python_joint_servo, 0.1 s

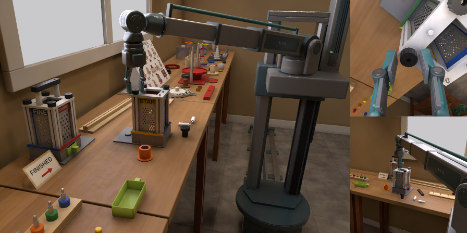R joints 46 98 200 200 0 -99 92, 639 -614 218, 0 0 -100, -67 74 0, 33. Torso joints 690. Base. Camera 1564 -239 508, -90 -22 -37, -24 97 2
arm.servo_j([0.807, 1.718, 0.200, 0.200, 0.002, -1.721, 1.601])
arm.gripper.move(0.033)
torso.move(0.690)
base.move(0.000, 0.000, 0.000)

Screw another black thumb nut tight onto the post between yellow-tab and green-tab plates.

arm.servo_j([0.806, 1.718, 0.201, 0.200, -0.001, -1.721, 0.930])
